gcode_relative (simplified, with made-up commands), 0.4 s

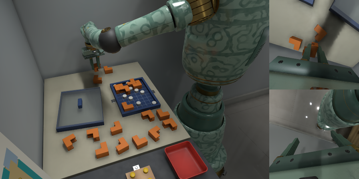R 131 -283 695, -26 4 -96, 3 100 3, 110. L 545 321 825, 0 -1 -100, 41 91 -1, 22. Base. Camera -202 898 1410, 48 -60 -64, -78 -63 0

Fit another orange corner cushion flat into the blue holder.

T2 G91 G1 X-95.6 Y24.7 Z4.8 A0.2 B0.0 C-3.0 S18.8
